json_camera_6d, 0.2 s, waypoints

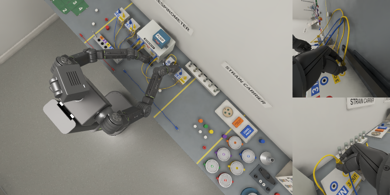R 227 -272 1319, 23 -62 75, 95 31 -3, 2, tips 13 30 104, 13 52 105, 6 38 53, -8 36 48, -18 35 43. L 14 -339 1435, 46 -44 77, -67 -74 -2, 2, tips 12 -31 104, 14 -53 105, 6 -38 53, -8 -36 47, -18 -35 43. Base. Camera 1428, 0 -14 -99
{"right": {"position": [0.227, -0.272, 1.319], "rotation": [0.212, -0.718, -0.663, 0.951, 0.309, -0.030], "gripper": 0.002, "thumb": [0.013, 0.030, 0.104], "index": [0.013, 0.052, 0.105], "middle": [0.006, 0.038, 0.053], "ring": [-0.008, 0.036, 0.048], "little": [-0.018, 0.035, 0.043]}, "left": {"position": [0.014, -0.339, 1.435], "rotation": [-0.578, 0.508, 0.639, -0.675, -0.738, -0.023], "gripper": 0.002, "thumb": [0.012, -0.031, 0.104], "index": [0.014, -0.053, 0.105], "middle": [0.006, -0.038, 0.053], "ring": [-0.008, -0.036, 0.047], "little": [-0.018, -0.035, 0.043]}, "base": [0.000, 0.000, 0.000]}

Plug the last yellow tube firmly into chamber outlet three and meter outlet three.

{"right": {"position": [0.221, -0.260, 1.325], "rotation": [0.214, -0.718, -0.663, 0.951, 0.309, -0.028], "gripper": 0.000, "thumb": [0.014, 0.034, 0.103], "index": [0.014, 0.045, 0.104], "middle": [0.005, 0.037, 0.055], "ring": [-0.009, 0.035, 0.049], "little": [-0.018, 0.035, 0.044]}, "left": {"position": [0.015, -0.340, 1.435], "rotation": [-0.578, 0.508, 0.638, -0.675, -0.738, -0.023], "gripper": 0.000, "thumb": [0.013, -0.037, 0.103], "index": [0.014, -0.047, 0.104], "middle": [0.006, -0.037, 0.055], "ring": [-0.008, -0.035, 0.048], "little": [-0.018, -0.035, 0.045]}, "base": [0.000, 0.000, 0.000]}
